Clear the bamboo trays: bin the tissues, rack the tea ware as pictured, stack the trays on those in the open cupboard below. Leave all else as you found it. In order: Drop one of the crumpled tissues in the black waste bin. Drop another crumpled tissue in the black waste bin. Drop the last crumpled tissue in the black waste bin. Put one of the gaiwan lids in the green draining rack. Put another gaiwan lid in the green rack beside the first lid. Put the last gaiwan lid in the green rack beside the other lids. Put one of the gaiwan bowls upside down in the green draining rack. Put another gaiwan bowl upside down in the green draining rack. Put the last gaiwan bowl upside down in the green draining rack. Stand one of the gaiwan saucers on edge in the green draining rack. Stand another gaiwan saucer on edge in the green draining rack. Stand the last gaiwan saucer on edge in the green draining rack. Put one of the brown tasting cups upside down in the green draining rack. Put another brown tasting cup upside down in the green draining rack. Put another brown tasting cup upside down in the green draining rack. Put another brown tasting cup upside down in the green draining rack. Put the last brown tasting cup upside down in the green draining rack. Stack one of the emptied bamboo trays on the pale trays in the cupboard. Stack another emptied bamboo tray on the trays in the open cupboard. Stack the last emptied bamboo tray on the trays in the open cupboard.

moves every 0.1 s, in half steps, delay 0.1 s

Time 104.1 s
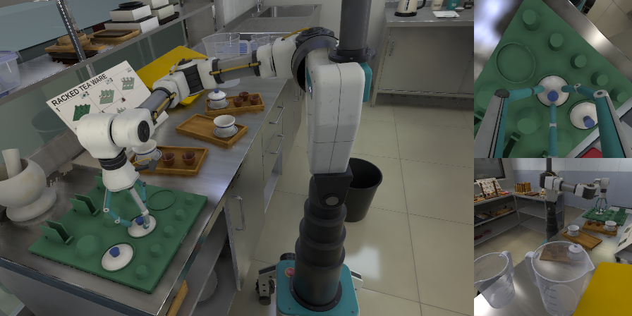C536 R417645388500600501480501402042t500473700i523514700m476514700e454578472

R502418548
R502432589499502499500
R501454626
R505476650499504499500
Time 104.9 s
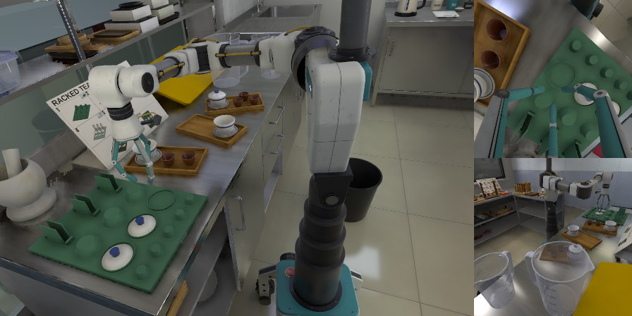C536 R417630420500600499478499403042t500473700i523514700m476514700e463570500

R519484656500504500500
R522486656
R525486656
R528488656501504499500
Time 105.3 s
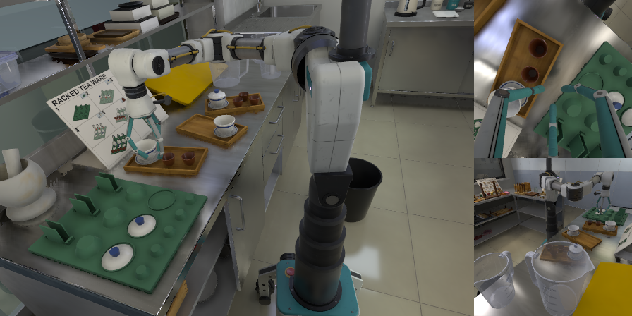C536 R420628447500600498476498403042t500473700i523514700m476514700e477569519

R531486653
R533486654501504499500e606486576
R538486652e606482567
R540486652500504500500
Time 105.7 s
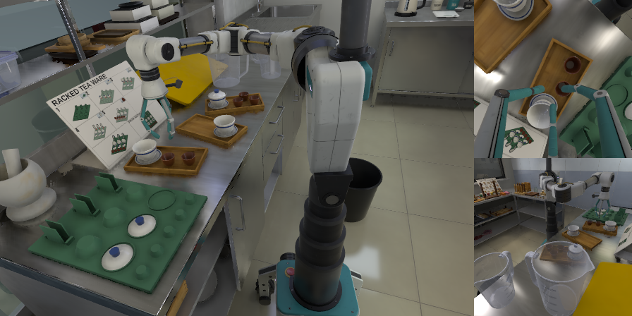C536 R424626473500600498474498404042t500473700i523514700m476514700e494567533

R543486652
R548486651501504499500
R549486650501504499500
R553486648503504500500
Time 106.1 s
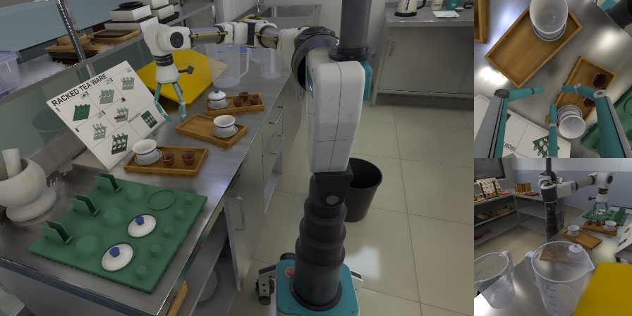C536 R431624499500600497472497404042t500473700i523514700m476514700e512565543

R556484648503504500500
R560484647503504500500
R563486644
R565486643503504500500
